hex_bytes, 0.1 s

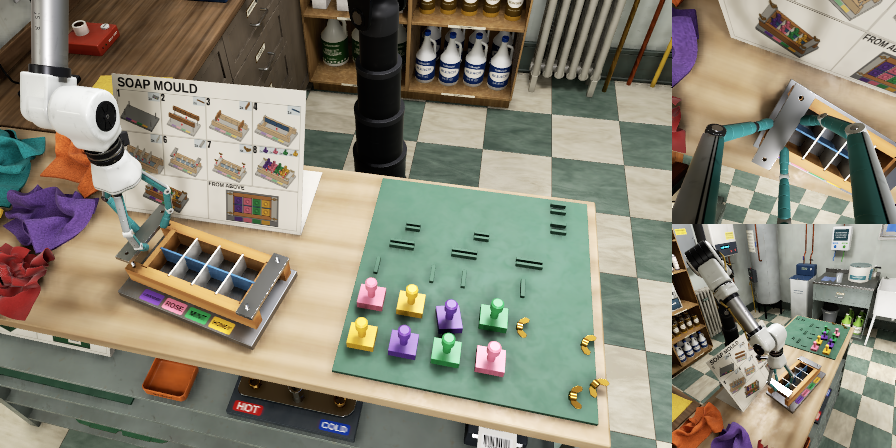R -423 813 683, 0 100 0, 91 0 -42, 49, tips 0 -25 201, 29 17 200, -29 17 199. Base. Camera 914, -5 76 64, 100 6 0

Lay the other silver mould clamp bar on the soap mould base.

80680A8087EB81981CCEA800800800800800800800800800800800800
